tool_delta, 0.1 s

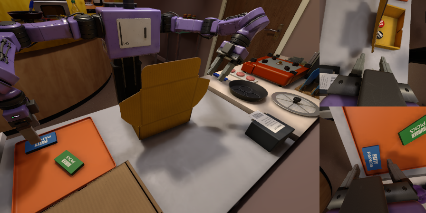R -427 397 343, 0 100 0, 58 0 -81, 81. L 235 245 530, -46 86 -22, -49 -3 87, 45. Base. Camera 467, 2 62 79, 100 -4 0

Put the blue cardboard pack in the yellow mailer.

R503502507500500500489 L500500500
